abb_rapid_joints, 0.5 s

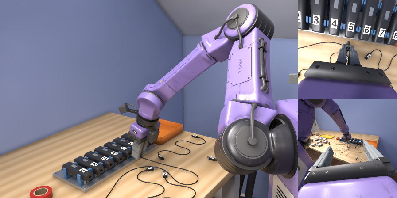R joints 143 64 50 144 54 -14 56, 351 7 1086, 18 98 -7, 98 -17 11, 94. L joints 143 -16 -41 120 67 -35 166, 438 470 855, 22 26 -94, 77 -64 0, 12. Torso joints 628. Camera -477 427 1321, 96 0 -29, -2 -100 -5
T_ROB_R: MoveAbsJ [143.4,64.5,50.3,143.5,54.1,-13.5,55.9], vmax, fine, tool0;
T_ROB_R: g_MoveTo 94.0;
T_ROB_L: MoveAbsJ [142.8,-16.1,-40.9,120.4,66.9,-34.8,166.3], vmax, fine, tool0;
T_ROB_L: g_MoveTo 11.8;
Set_torso [628.3];

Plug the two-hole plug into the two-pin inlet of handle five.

T_ROB_R: MoveAbsJ [143.3,64.4,50.3,143.5,54.1,-13.6,55.9], vmax, fine, tool0;
T_ROB_L: MoveAbsJ [141.8,-15.8,-41.4,119.1,66.8,-35.3,167.7], vmax, fine, tool0;
T_ROB_L: g_MoveTo 0.4;
